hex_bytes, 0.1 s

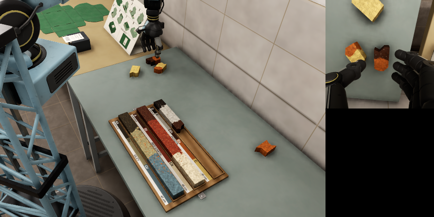R -21 805 1320, 2 100 -5, -52 5 86, 62, tips 0 -44 176, 30 42 178, 0 41 178, -30 42 178. Base. Camera 889, 3 69 73, 100 -4 0

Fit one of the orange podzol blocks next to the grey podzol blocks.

800801804800800800969800800800800800800800800800800800800800800800
